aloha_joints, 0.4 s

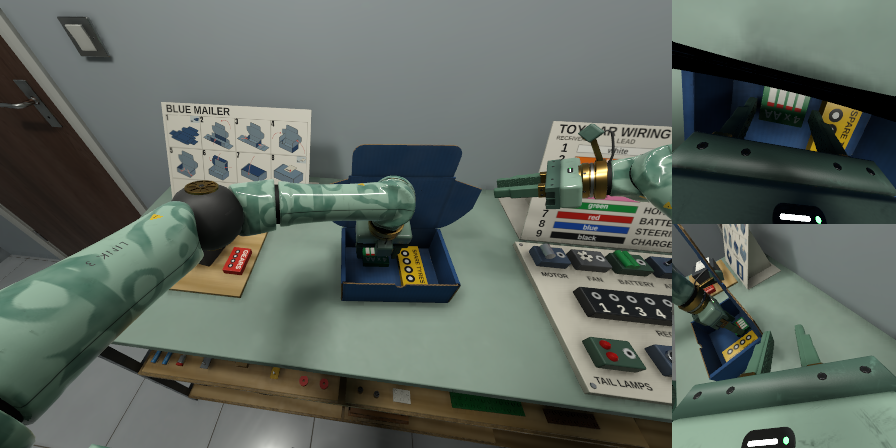R joints 73 51 -57 66 145 -74 -47, 646 -283 990, 36 80 -49, 91 -42 -1, 31. L joints 86 1 -94 69 95 -94 107, 553 -34 833, 20 2 -98, 13 -99 0, 72. Torso joints 282. Base. Head 8 46. Camera 169 11 1319, 69 10 -72, 14 -99 0
[1.501, 0.018, -1.635, 1.211, 1.658, -1.648, 1.873, 0.66, 1.282, 0.890, -0.989, 1.153, 2.534, -1.297, -0.812, 0.28, 0.282, 0.000, 0.000, 0.000, 0.143, 0.798]

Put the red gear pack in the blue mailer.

[1.650, 0.086, -1.594, 1.385, 1.847, -1.804, 2.006, 0.66, 1.282, 0.890, -0.989, 1.154, 2.533, -1.297, -0.812, 0.28, 0.282, 0.000, 0.000, 0.000, 0.142, 0.798]
